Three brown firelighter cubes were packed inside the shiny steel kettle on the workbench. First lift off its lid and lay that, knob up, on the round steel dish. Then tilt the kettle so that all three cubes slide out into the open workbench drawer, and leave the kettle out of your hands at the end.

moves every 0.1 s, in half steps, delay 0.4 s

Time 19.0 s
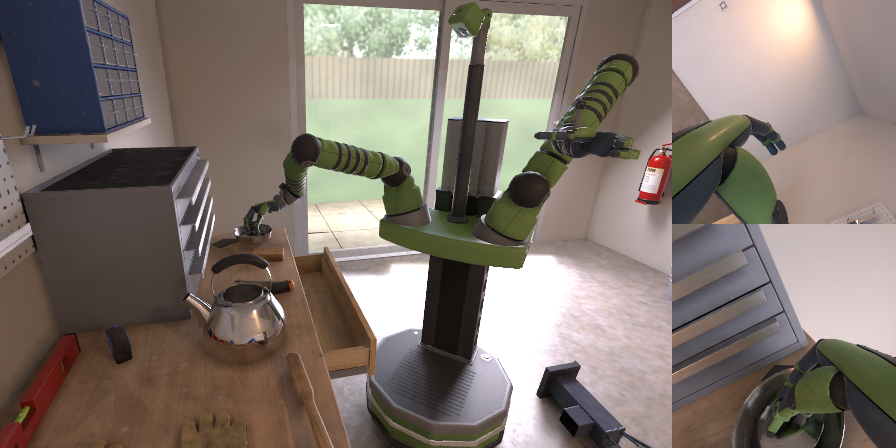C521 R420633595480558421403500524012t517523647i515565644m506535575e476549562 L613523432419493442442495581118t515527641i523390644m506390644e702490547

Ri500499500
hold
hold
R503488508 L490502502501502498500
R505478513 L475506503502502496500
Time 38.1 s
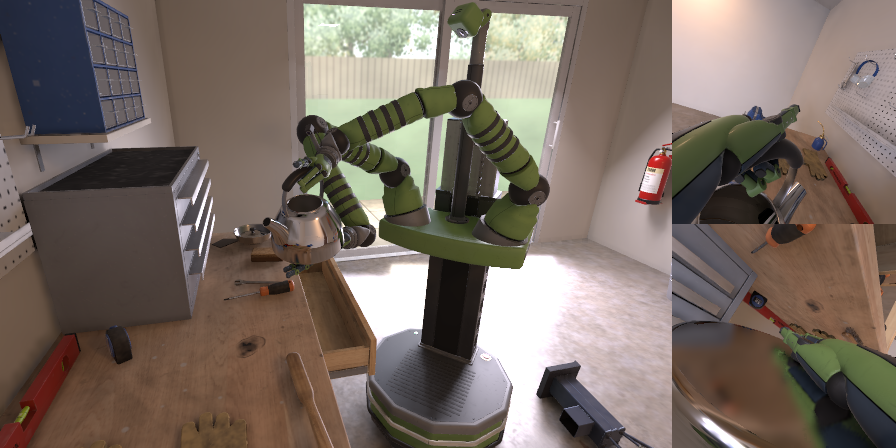C521 R481584479455426449455568441031t562622585i527662612m504674619e481535564 L469563477429557458456512589000t576389591i522462569m505461563e589508531

R494490504548488514500 L521532481541484521500
R495490502548484515500 L522532483538482522500
R495492502548480515500 L523536486538478524500
R496494500545478517500 L524536490536474524500
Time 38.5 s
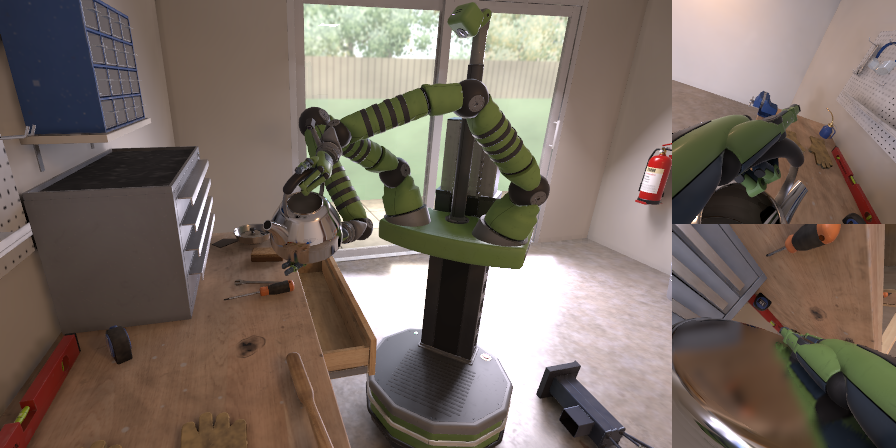C521 R481583480462432437452572451031t562622585i527662612m504674619e482529568 L471563473428561466454495588000t576389591i522462569m505461563e591508526

R494494500545476517500 L523538492534472523500
R494496498545474517500 L524540495535470521500
R494494498545474517500t500500501 L523540497533468520500
R497496497545474517500 L523542501533466520500
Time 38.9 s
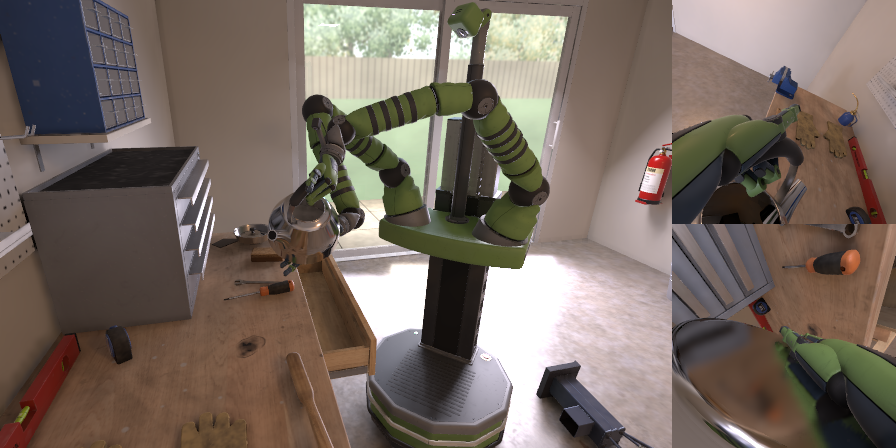C521 R481585481475445420448577463031t563622584i527662612m504674619e485519577 L474567469425560473447470579000t577389591i522462569m505461563e594508518

R497494497547474517500 L523542503534466518500e503506488
R499494497548472515500 L523542507534468518500
R499494497548474515500t501499500 L522542509534468518500
R501494498548474515500t501500500 L521544513534470518500
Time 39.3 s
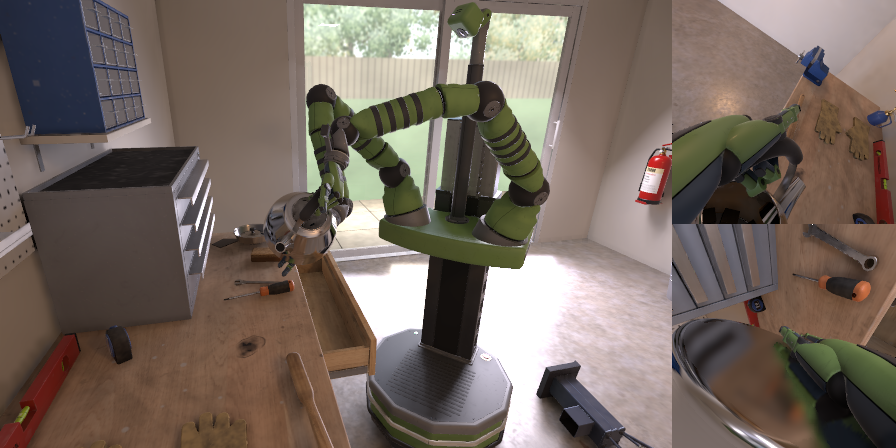C521 R481588482494462408446579471031t563622585i527662612m504674619e487511587 L477572466424559473439449561000t577389591i522462569m505460563e596509513

R503494499549476518500 L521544517536470517500
R506494500548478520500 L523544523536472517500
R513492505549478523500 L529542529535472519500
R518490508549480523500 L531542535537474520500i500499495
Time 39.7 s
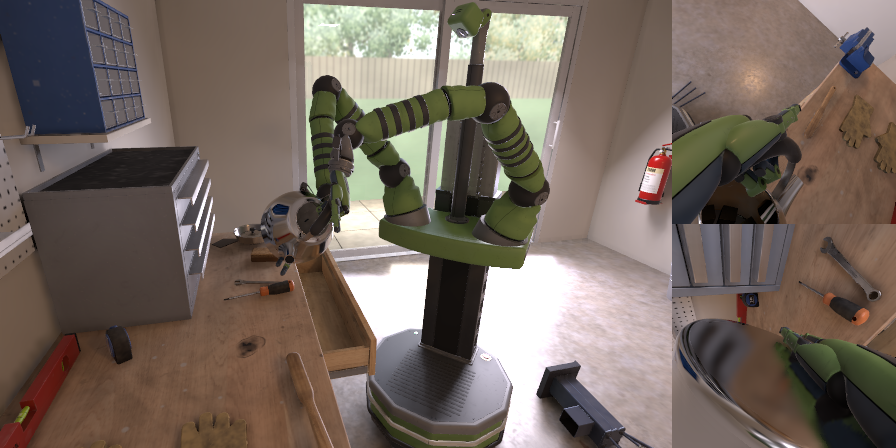C521 R481591483512483402443580479031t562622585i527662612m504674619e492504596 L481578464423558473436433537000t577390591i522462568m505460563e598510509

R523490512550480525500 L534540542536474522500
R527490513548482526500 L535538547534474523500
R525492513543484527500 L531534550530476521500
R523492512538488524500 L525528549525480519500
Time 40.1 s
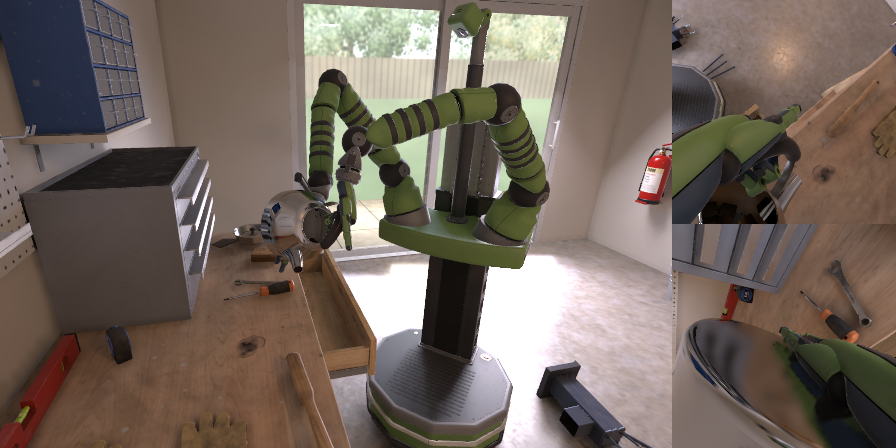C521 R481593485525503403439578487031t563622585i527662612m504674619e497499602 L485584464422557474438423515000t578390591i522462568m505460563e603510502

R516496513532490522500 L515524552520482515500m500498495e520494493
R514498512529492519500 L512522550516480513500e512496496
R513500510527492518500 L510522550514480512500
R517504507525492517500 L509522547514482512500
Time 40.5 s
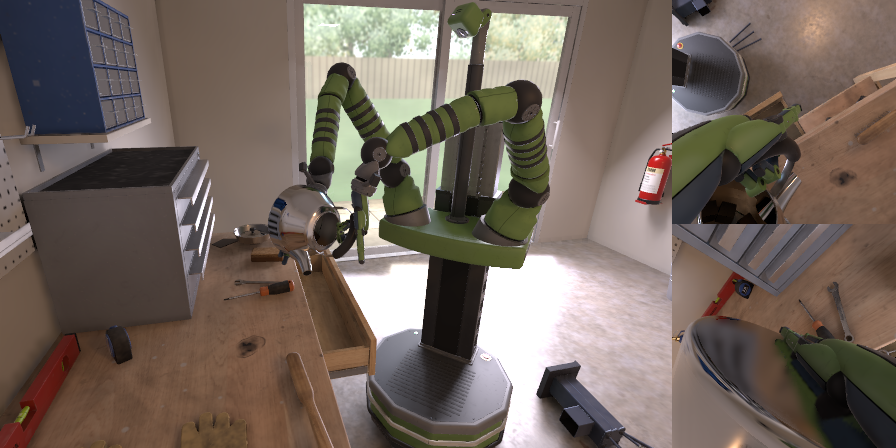C521 R487594489535530411429571496031t563622585i527662612m504674619e504494606 L493591467418552478450415487000t579390591i522462568m505460562e612508496

R518508503523492518500 L509522545514482512500
R519514501525492519500 L510524543514482512500i500499495e504498500
R521522502526490522500 L510530543514482514500e504498500
R521524502527490524500 L512532544515482515500e499498502
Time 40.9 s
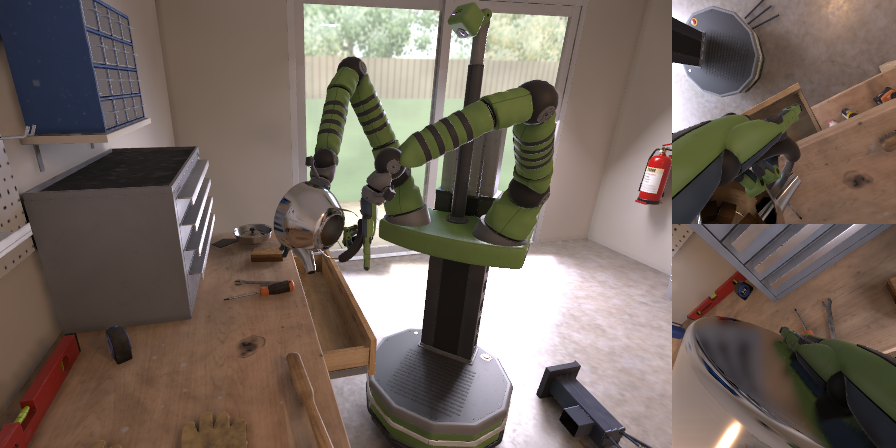C521 R489594494536545418422563501031t563622585i527662612m504674619e513489606 L497595472414547478459413473000t578390591i522462568m504460562e619508491

R523530503529488529500 L511540546518480518500e494498504
R524534504532486537500 L511552548520478524500e487500505
R527540503534486542500 L508562549524478530500
R528544501534486544500 L503568549526478532500
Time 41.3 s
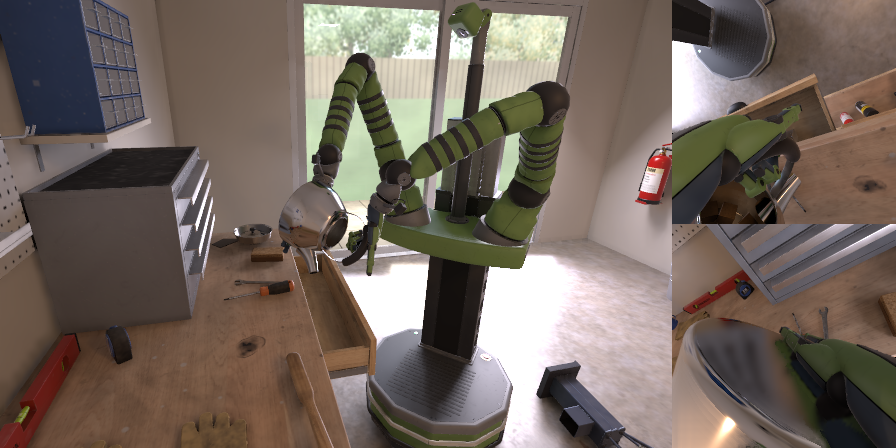C521 R491595496537555425417556501031t563622585i527662612m504674619e520486604 L500600476411540477470412462000t579390591i522462568m504460562e623509487

R525544497533486546500t500499500 L496564546527478533500
R519542495532488548500 L489560541525478534500e424514527
R516538492530490547500 L483550536524480532500e424522522
R513530490527490546500t499500500 L481536531521482528500e431530515
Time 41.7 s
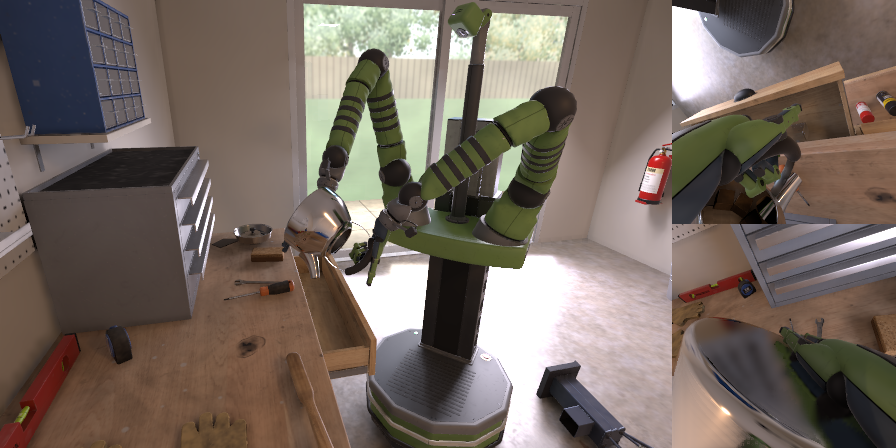C521 R493601500532571438409542501031t563622585i527662612m504674619e530484595 L503610481408529474488415448000t579390591i522462568m504460562e626512483

R513522490524492542500t500500499 L478524526520484526500e447536502
R511516489521494539500 L477514523517484522500e456538497
R513512490519496538500t501500500 L476506520515486521500
R510510491517498537500t502500500 L476500520515488521500
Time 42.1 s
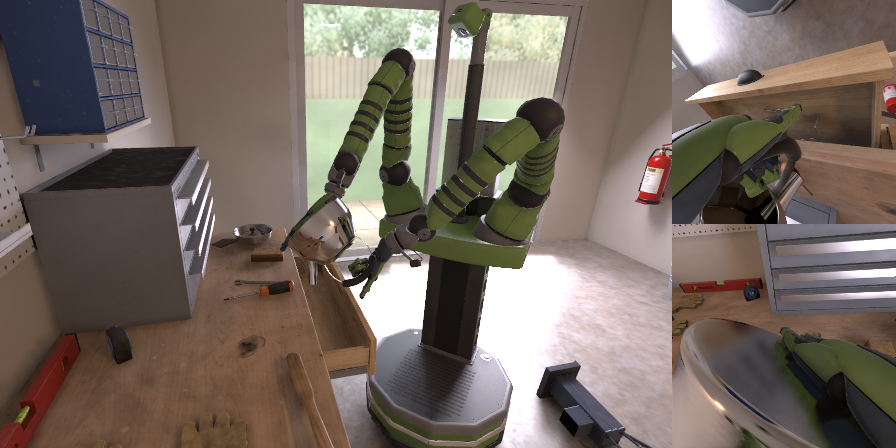C521 R493608501521585452403523498032t562622585i527662612m504674619e549485579 L503621485406514469510424435000t579390590i522462567m504460562e619517481

R512508492516498535500 L477496519514490519500
R510508491513500531500t499501500 L478490517512490514500
R509508493509500525500t500500501 L480486516508492506500
L484482513506492500500
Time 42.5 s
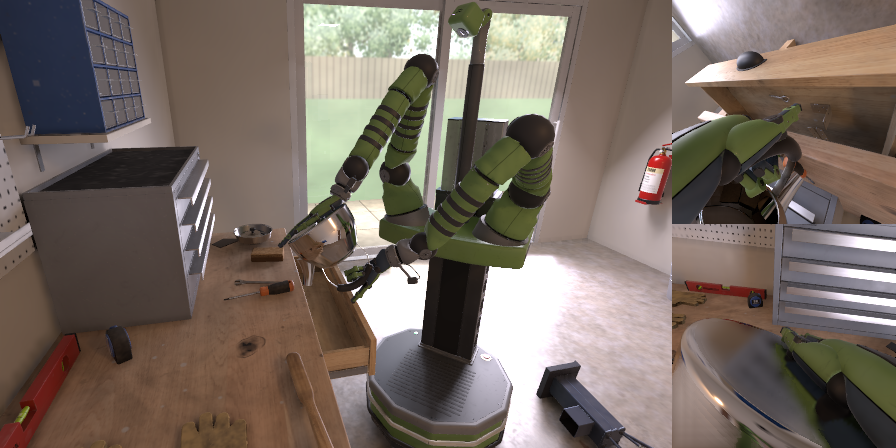C521 R493610501509592462400507493031t562622584i527662612m504674619e565489568 L501626487406501465525434430000t579390590i522462567m504460562e613526477

L486480512
hold
Lm501498495
hold
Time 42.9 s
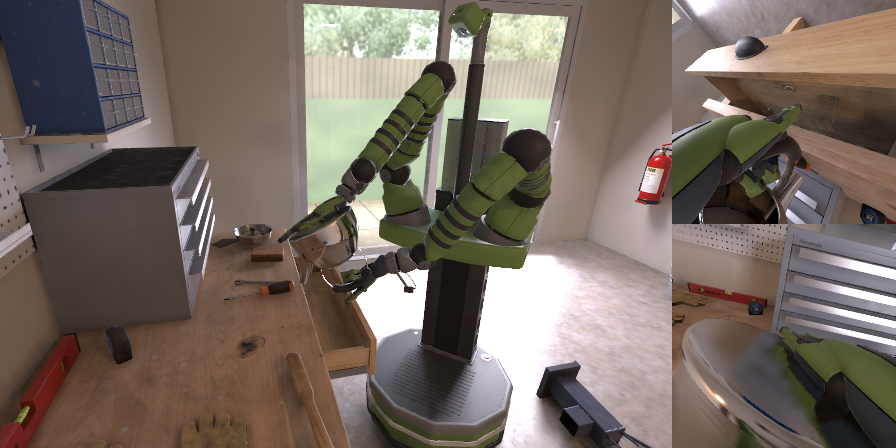C521 R493609501499594467400496491031t563622585i527662612m504674619e578494562 L500627488407493463534441427000t579390590i522462567m504460562e610534474

hold
Li500499495
hold
hold
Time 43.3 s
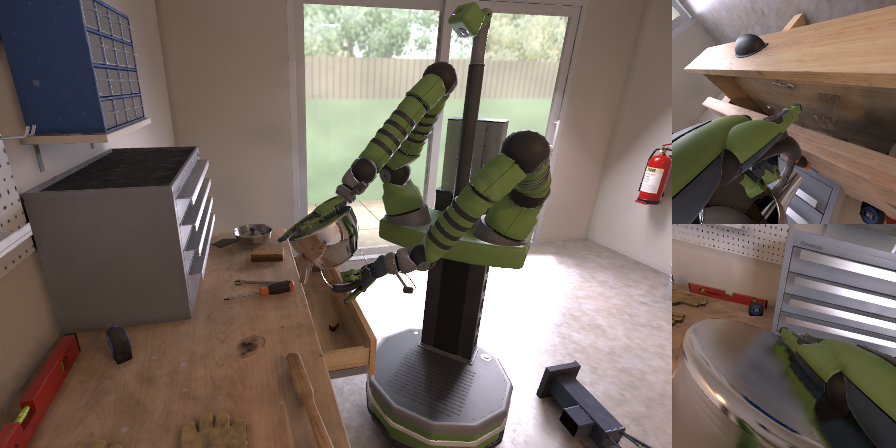C521 R493609501499595468401496491031t563622585i527662612m504674619e579495562 L500627488408493462535441427000t579390590i522462567m505460562e610535474

Rt500500499
hold
hold
Rt499501500
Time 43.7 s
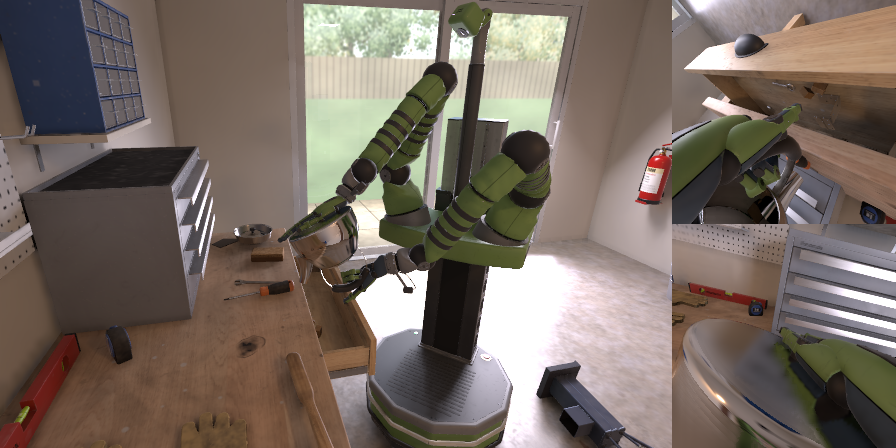C521 R493609501499595468401496491031t563622585i527662612m504674619e579495562 L500627488408493462535441427000t579390590i522463567m505460562e610535474

Rt502500500
Rt499500500
R509510495504504512500t500499500 L489480511504496495500
R509510495505504515500t500500501 L487480510505494498500
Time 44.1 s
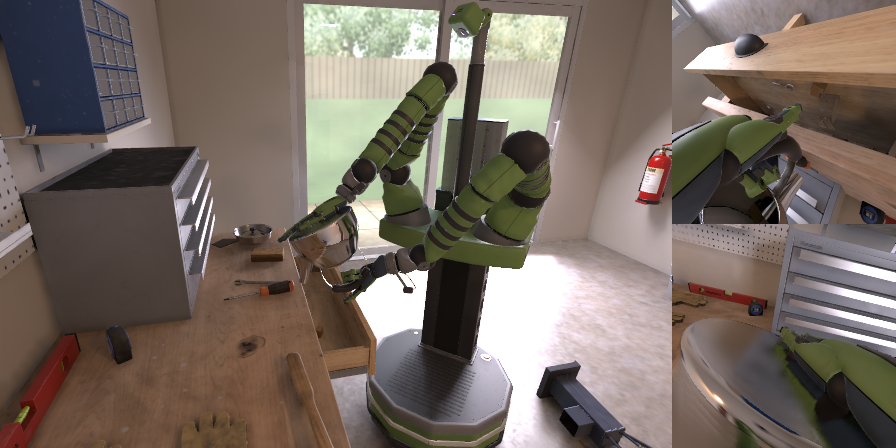C521 R493609501499595468401496491031t563622584i527662612m504674619e579495562 L500627488408492462535441427000t579390590i522463567m505460562e610535474

R509508495507502520500t499500501 L485482511508494501500
R509508495508502523500t500500501 L482482512509494504500
R509508495507502525500 L482482512510494506500
R509508495508502527500t501500500 L481482514510494508500
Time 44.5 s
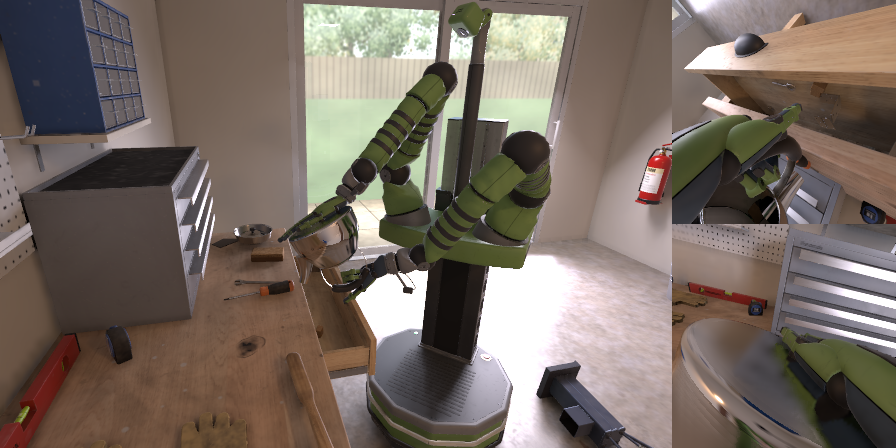C521 R493609501499595468401495491031t562622584i527662612m504674619e579495562 L499627489408492462535442427000t579390590i522463567m505460562e610535474

R508508497508502527500 L479482513511494509500
R508508497508502527500 L479480513511494509500
R508508497508502527500t501500499 L479480513511494509500
R508508497508502527500t502500499 L479480513511494509500
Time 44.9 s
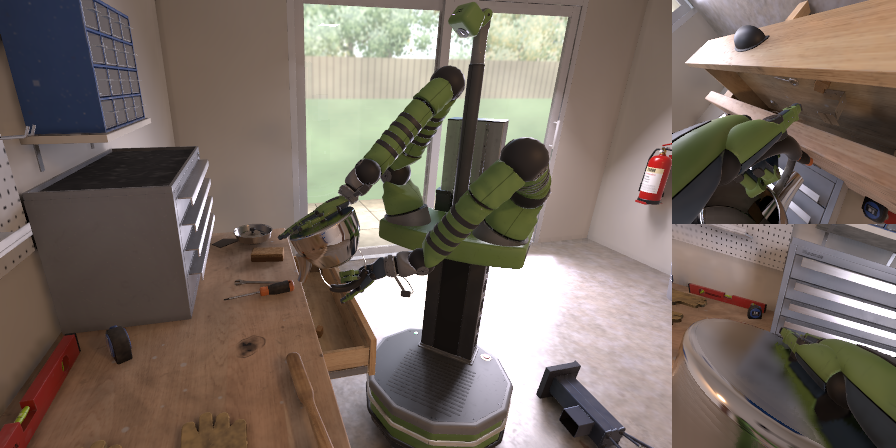C521 R493609501493595471401489490031t563622585i527662612m504674619e584498560 L498627489409488461539447425000t579390590i522463567m505460562e609539472

R506508496508502527500t501500500 L481480514512494507500
R506510496509502525500t499500500 L482480512512496507500
R506510496506502522500 L485478511511496505500
R505512498505504519500 L484470508
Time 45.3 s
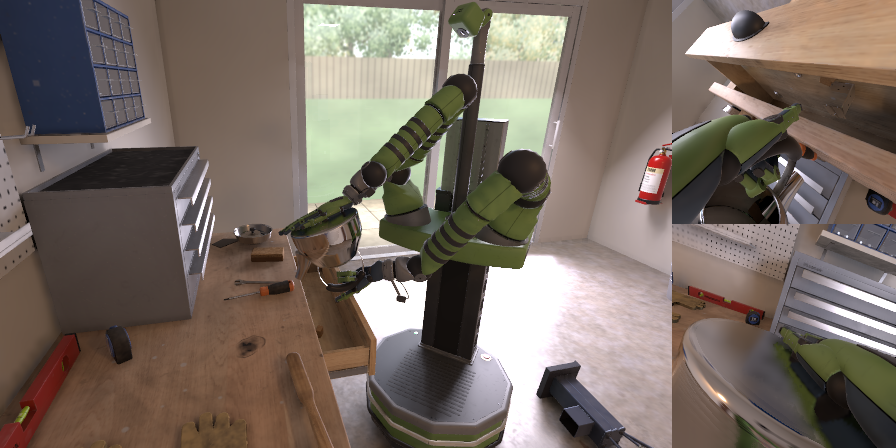C521 R493608501484596475403481488031t564622585i527662612m504674619e593504557 L497628490410481460544454423000t579390590i522463567m505460562e608545470

hold
Rt499500500
hold
hold
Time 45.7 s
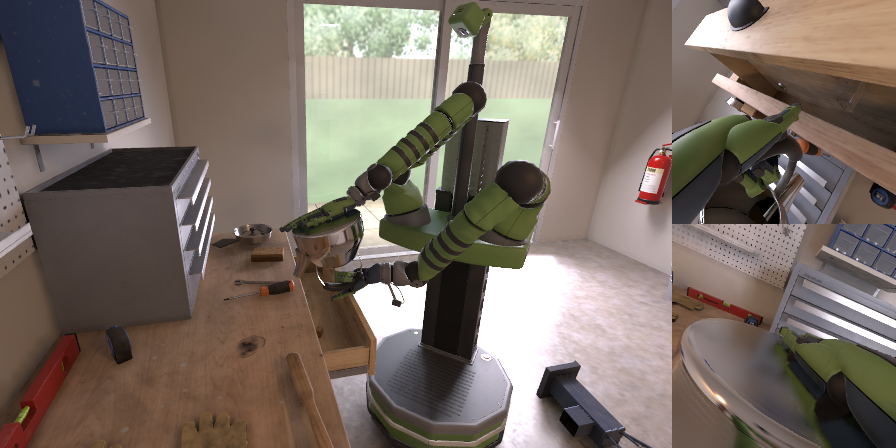C521 R493608501477595479404474487031t563622584i527662612m504674619e600509555 L495628491412476459548460422000t579390590i522463567m505460562e606551468

R484516508t499500501 L472472516
R475516513 L461472521
R505516498 L493474506
R545516480t499501500 L531472487
R527514487 L513472495
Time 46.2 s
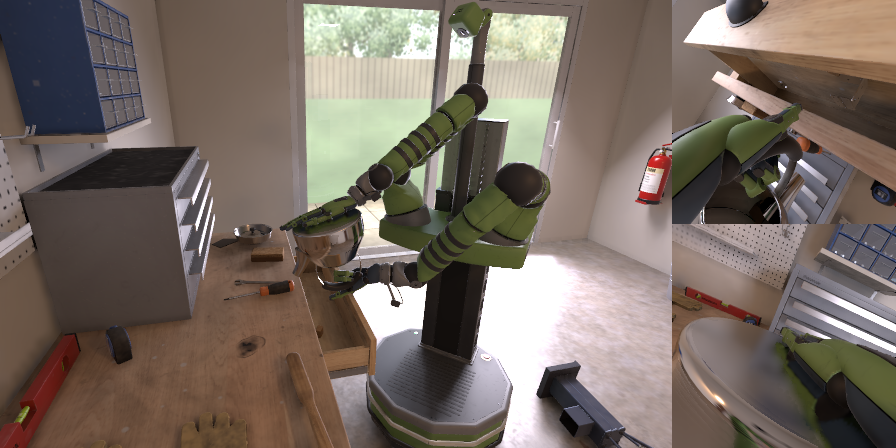C521 R493607501476595480404473487031t561622584i527662612m504674619e601510555 L495627491413474458549461422000t579390590i522463567m505461562e606553468

R483514510501502513500t501500500 L469470517
R487516505t501499500 L475472513
R524518488 L512474496
R518516492t502499500 L505472498e505472509
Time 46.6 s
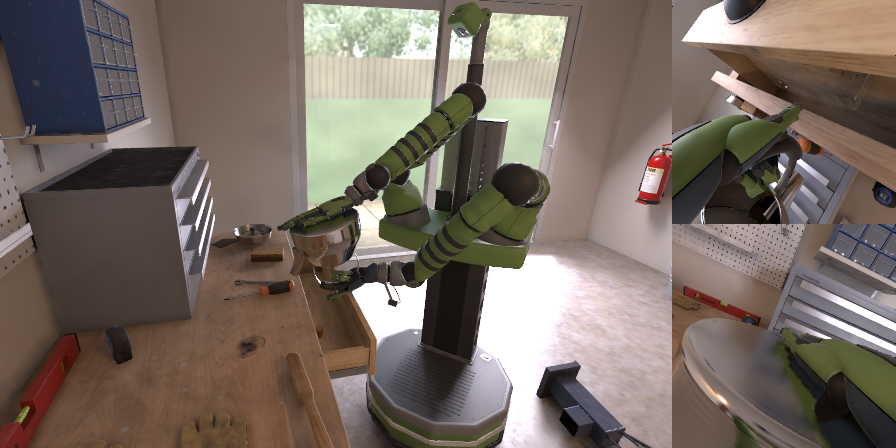C521 R492607501477595480404474487031t561622585i527662612m504674619e601510555 L495627491413475458549461422000t579390590i522463567m505461562e606553468

R478516512t502500500 L466472520e475482524
R470516516t500501500 L456472523e472482525
R497518501t499500500 L485474509e494476515
R524516490t498501500 L510472496e510468506
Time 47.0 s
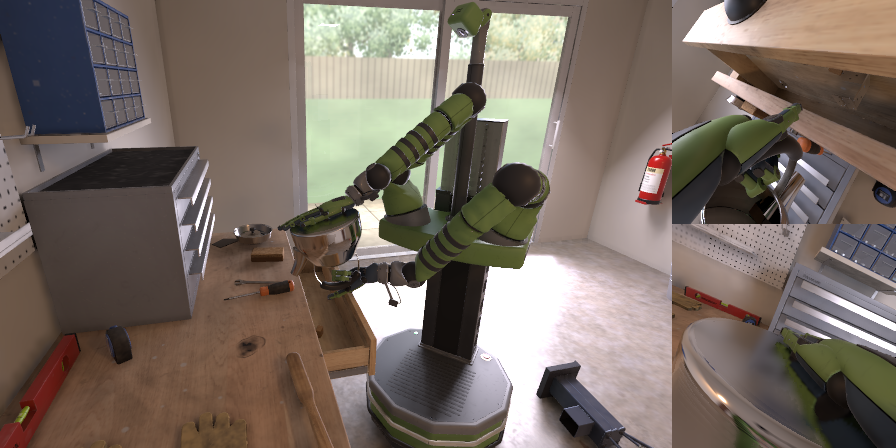C521 R492607501477595480404474487031t561622585i527662612m504674619e601510555 L495627491413475459549461422000t579390590i522463567m505460562e607553468

Rt501500500 Le507470505
hold
R503516499t502499500
hold
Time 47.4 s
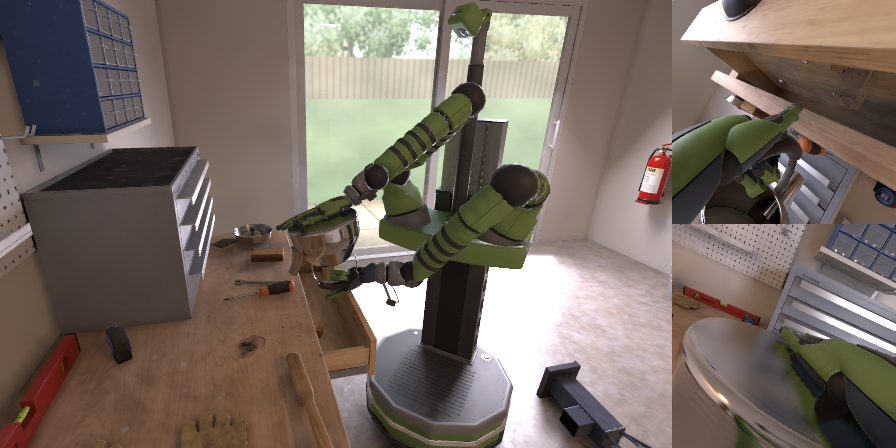C521 R490607502477595480404474487031t562622585i527662612m504674619e600510554 L492627492413474459549461422000t580390590i522463567m505461562e605553469

Rt501500500
R503516499499504513500t499500500
R504516502495504513500 L490472504503498493500
R503516503490506513500t500499500 L490470502497500492500
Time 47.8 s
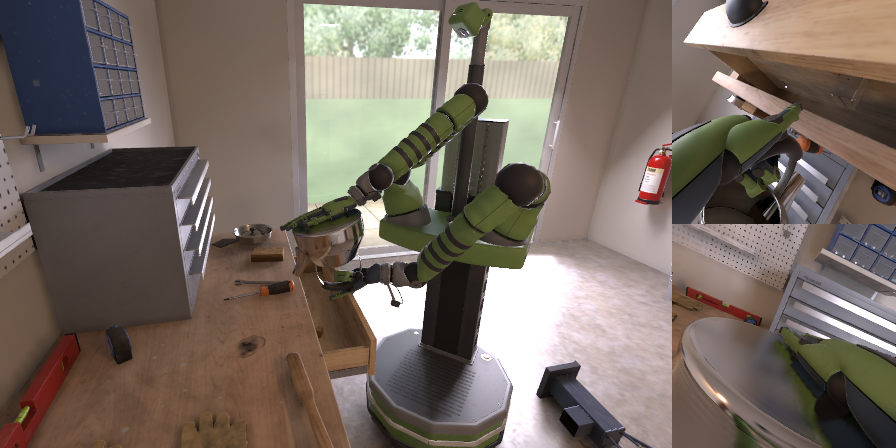C521 R493607501476595480405473487031t563622585i527662612m504674619e601510555 L495627491413474459549461422000t580390590i522463567m505460562e606553468

R504516506483506515500t498501500 L489468500490500494500
R503516508479508515500t497502500 L487466499483500493500
R505518509474510515500 L487466499481502494500
R505518509474510515500 L487466499479502493500
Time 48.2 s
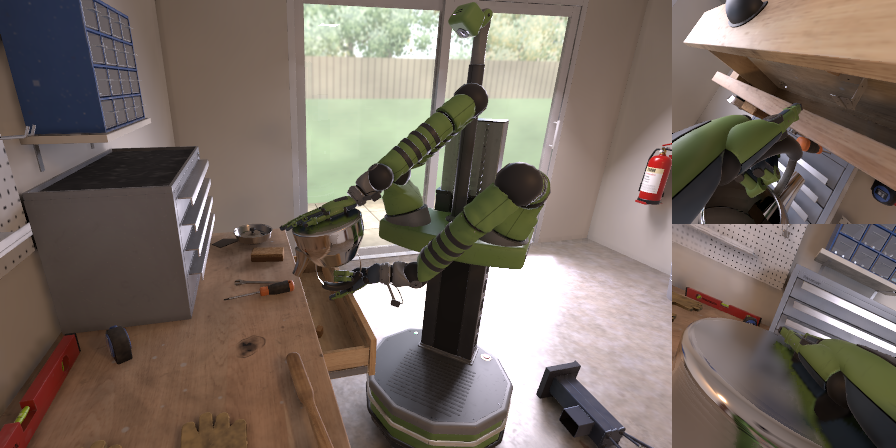C521 R493607501476595480404473487032t564621585i527662612m504674619e602510555 L495627491413474459549461422000t580390590i522463567m505460562e606553468

R503518508472510514500t501499500 L487464499479502493500
R503518508472510514500 L487464501479502493500e488462523
R503518508472512514500t503499500 L487464501479502493500e488462523
R504518506472512514500t502499500 L486464503479502493500e488462523
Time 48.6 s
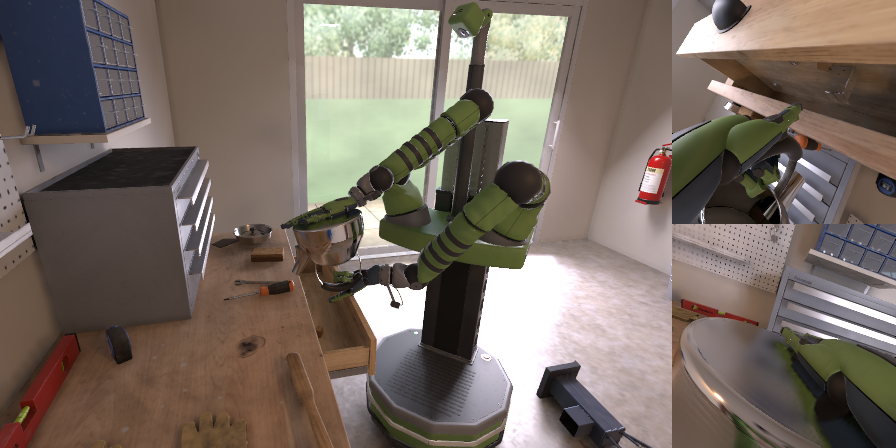C521 R493607502475592470405471493030t561623585i527662612m504674619e607515554 L495626490412468464547453426000t580391590i522463567m505461562e606552469

R506516502475512513500t502499501 L488464504479502493500e491462522
R504516502478510512500 L489464506482500492500e491464522
R503516499484508513500 L489468511488498493500e489470521
R502514496488508512500 L488470512494496493500e490474518
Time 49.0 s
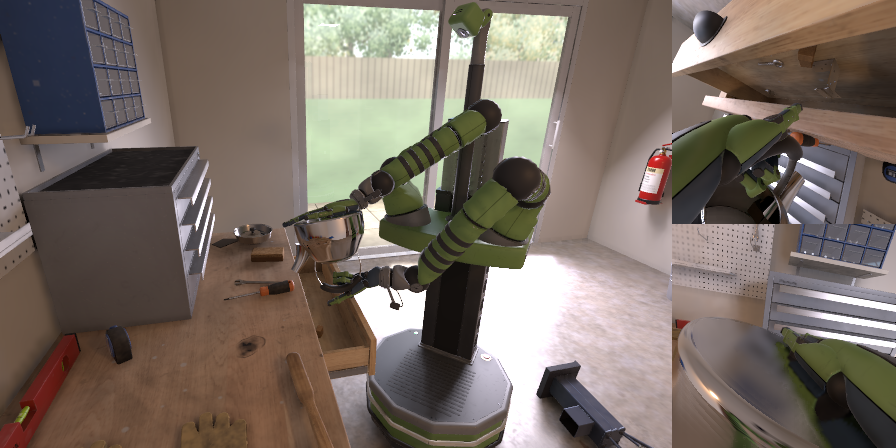C521 R493608504472587458405470500031t561623584i527662612m504674619e613523551 L494625488412463472546444431000t580391590i522463567m505460562e605549470

R501512492495506511500t501500500 Le491478516
hold
Rt499500499
Rt497501500
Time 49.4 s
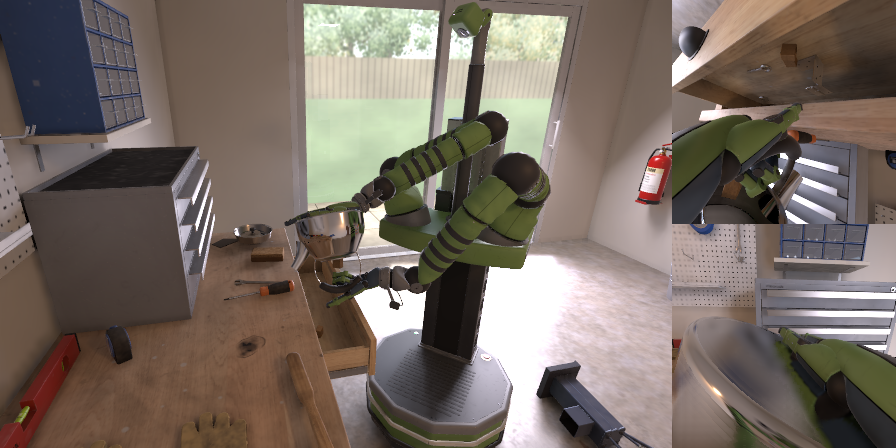C521 R493608505468578446406469510032t564621585i527662612m504674619e618530549 L494622487411458481544434439000t580391590i522463567m505460562e605547471

Rt495502500 L491476516505494493500
Rt499501500
Rt499500499
Rt502499499
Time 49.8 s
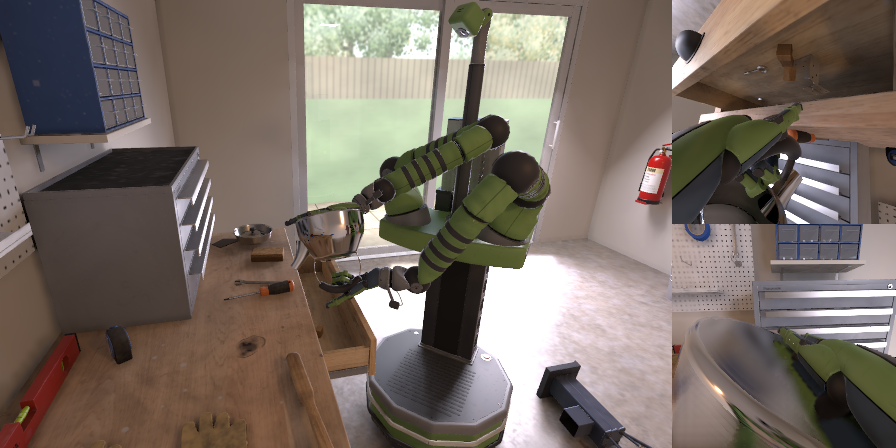C521 R493609506468576444406468511032t565621585i527662612m504674619e619533549 L493622487411457483544432441000t580391590i522463567m505460562e605546471

Rt502499500
R501508487502504505500t501499500 L493474517507492488500
R500504485501504498500 L496470516506492481500
R499500482501502487500t502499500 L503462514503490471500
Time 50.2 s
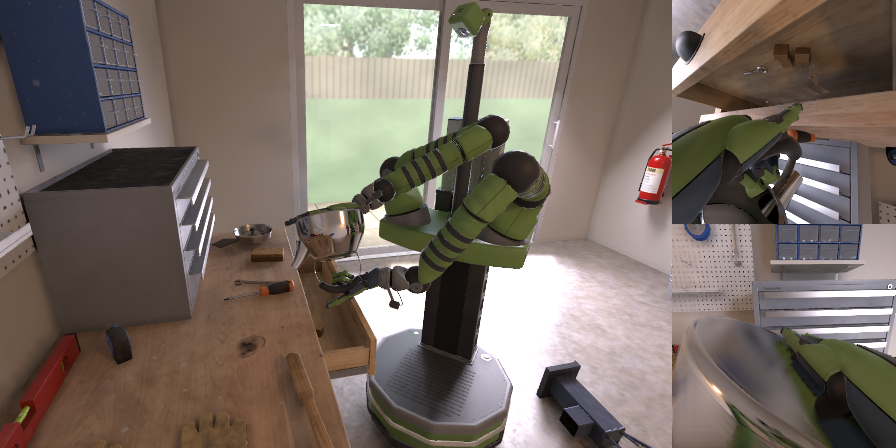C521 R493609506468576444406468511030t561623585i527662612m504674619e619533548 L493622487411457483544432441000t580391590i522463567m505460562e605546471

R498496480501500477500t506498500 L508456512503490462500i500499495
R498492480502500470500 L511452509504488454500
R496492479500500468500t505498500 L511448509504488450500
R498490480501498466500t504499500 L513446510502486449500
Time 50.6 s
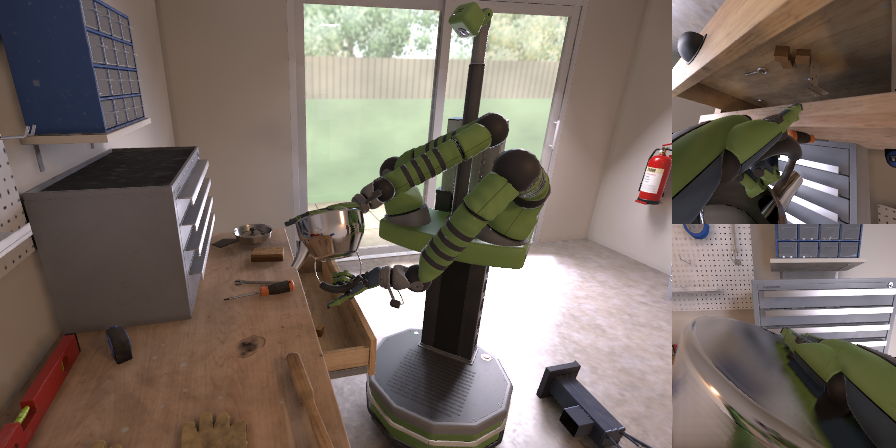C521 R493608505470577444405470511031t560622584i527662612m504674619e617530549 L494622486410460483542431441000t580391590i522463567m505460562e605545472

R498492480502498464500 L511446509500486448500
R500492478500498463500t501500500 L511446511501486446500
R502492479500498463500t495502501 L510446508500486448500
R505492478501498466500t496501501 L510444508500486448500
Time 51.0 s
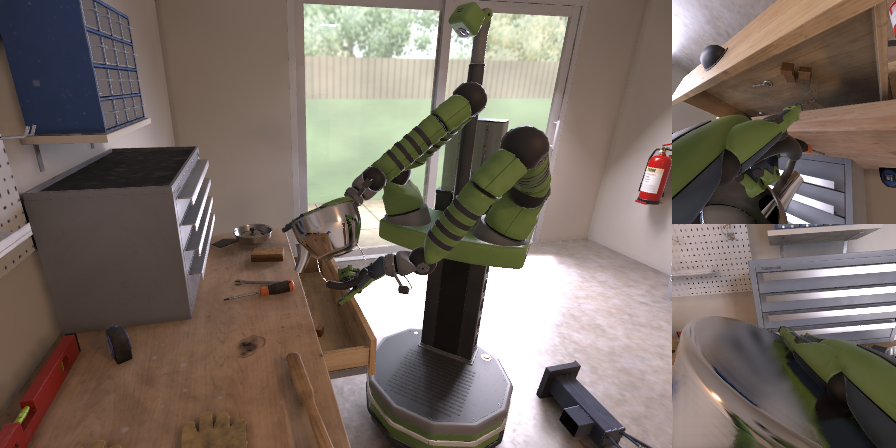C521 R493606504487581442401490509032t565621584i527662612m504674619e597506556 L497619485404478481529423443000t580391590i522463566m505460562e610531476

R505492478501500466500t494502500 L508444508497488449500
R503490477499502467500t497501500 L501440503494490452500
R501484477493506469500t498501500 L493434497489494454500
R497480475488512471500 L482426490483500456500
